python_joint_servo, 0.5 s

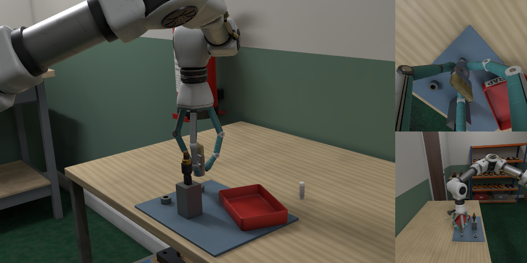R joints -49 135 42 93 -65 69 -63, 562 -251 66, -1 0 -100, 10 -100 0, 22, tips 0 -17 199, 15 9 199, -15 8 199. Torso joints 283. Base. Camera -216 -1017 476, 68 67 -28, 69 -72 -5
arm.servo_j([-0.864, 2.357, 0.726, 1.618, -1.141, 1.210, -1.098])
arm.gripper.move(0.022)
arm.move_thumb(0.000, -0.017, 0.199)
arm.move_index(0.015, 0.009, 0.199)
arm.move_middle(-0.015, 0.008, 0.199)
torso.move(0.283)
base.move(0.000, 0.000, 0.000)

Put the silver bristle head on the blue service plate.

arm.servo_j([-0.889, 2.346, 0.738, 1.624, -1.164, 1.190, -1.070])
arm.gripper.move(0.007)
arm.move_thumb(0.000, -0.008, 0.197)
arm.move_index(0.004, 0.002, 0.195)
arm.move_middle(-0.004, 0.001, 0.195)
